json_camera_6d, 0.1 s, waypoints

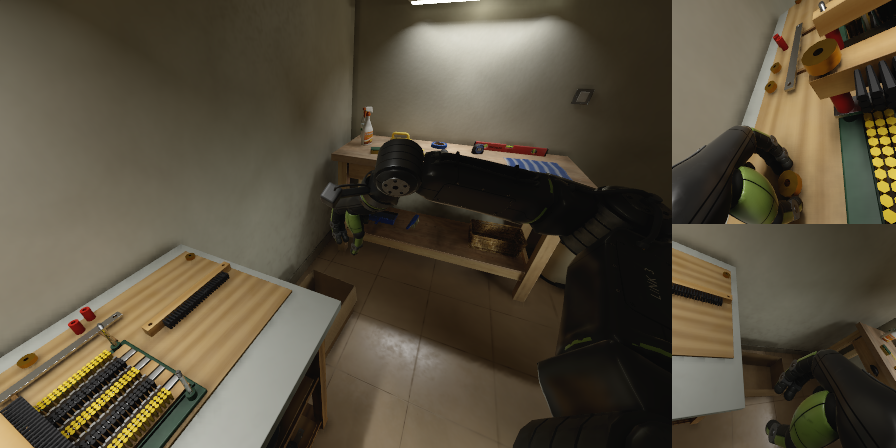R 25 40 546, 0 84 54, -50 -46 73, 30, tips 15 24 124, 24 69 125, 6 69 125, -10 40 66, -21 39 59. L -730 451 342, 0 84 54, 11 53 -84, 33, tips 15 -23 124, 23 -71 125, 6 -72 125, -10 -40 66, -21 -39 60. Base. Camera 590, 0 -84 -54
{"right": {"position": [0.025, 0.040, 0.546], "rotation": [-0.868, 0.268, -0.418, -0.496, -0.464, 0.734], "gripper": 0.030, "thumb": [0.015, 0.024, 0.124], "index": [0.024, 0.069, 0.125], "middle": [0.006, 0.069, 0.125], "ring": [-0.010, 0.040, 0.066], "little": [-0.021, 0.039, 0.059]}, "left": {"position": [-0.730, 0.451, 0.342], "rotation": [0.994, -0.058, 0.096, 0.113, 0.532, -0.839], "gripper": 0.033, "thumb": [0.015, -0.023, 0.124], "index": [0.023, -0.071, 0.125], "middle": [0.006, -0.072, 0.125], "ring": [-0.010, -0.040, 0.066], "little": [-0.021, -0.039, 0.060]}, "base": [0.000, 0.000, 0.000]}

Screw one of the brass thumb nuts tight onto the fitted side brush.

{"right": {"position": [0.026, 0.040, 0.546], "rotation": [-0.868, 0.268, -0.418, -0.496, -0.464, 0.734], "gripper": 0.030, "thumb": [0.015, 0.025, 0.124], "index": [0.024, 0.069, 0.125], "middle": [0.006, 0.069, 0.125], "ring": [-0.010, 0.040, 0.066], "little": [-0.021, 0.040, 0.059]}, "left": {"position": [-0.730, 0.451, 0.342], "rotation": [0.995, -0.049, 0.086, 0.099, 0.534, -0.840], "gripper": 0.023, "thumb": [0.015, -0.028, 0.124], "index": [0.023, -0.066, 0.125], "middle": [0.006, -0.066, 0.125], "ring": [-0.010, -0.040, 0.066], "little": [-0.021, -0.039, 0.060]}, "base": [0.000, 0.000, 0.000]}
